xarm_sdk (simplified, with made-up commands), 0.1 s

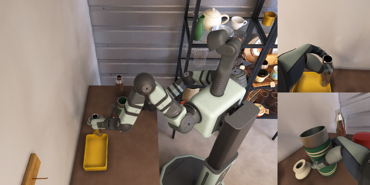R 524 245 73, 30 86 -41, 94 -33 1, 68, tips 13 -2 105, 18 82 107, 4 75 107, -10 76 103. L 421 491 292, 76 -26 -60, -32 -95 0, 28, tips 12 -18 104, 19 -58 105, 5 -58 105, -9 -36 47. Base. Camera -346 823 1425, 51 -42 -76, -64 -77 0
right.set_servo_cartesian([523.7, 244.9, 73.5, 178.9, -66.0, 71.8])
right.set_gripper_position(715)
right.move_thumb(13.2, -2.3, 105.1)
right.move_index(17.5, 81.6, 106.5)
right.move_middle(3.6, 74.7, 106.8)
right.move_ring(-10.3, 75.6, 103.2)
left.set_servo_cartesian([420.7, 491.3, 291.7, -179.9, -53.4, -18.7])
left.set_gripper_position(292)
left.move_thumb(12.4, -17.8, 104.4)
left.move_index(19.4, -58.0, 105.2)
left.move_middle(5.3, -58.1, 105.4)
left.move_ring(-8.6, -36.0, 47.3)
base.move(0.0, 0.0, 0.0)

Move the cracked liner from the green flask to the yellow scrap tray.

right.set_servo_cartesian([523.6, 245.3, 72.7, 179.4, -65.9, 71.4])
right.set_gripper_position(562)
right.move_thumb(12.7, 24.6, 106.1)
right.move_index(18.1, 71.3, 108.4)
right.move_middle(3.8, 62.7, 105.5)
right.move_ring(-9.8, 69.6, 103.2)
left.set_servo_cartesian([408.5, 521.8, 274.6, -180.0, -53.4, -11.6])
left.set_gripper_position(136)
left.move_thumb(14.7, -39.8, 97.9)
left.move_index(18.2, -46.9, 102.2)
left.move_middle(4.5, -46.7, 100.8)
left.move_ring(-8.6, -36.0, 47.2)
base.move(0.0, -0.2, 0.0)
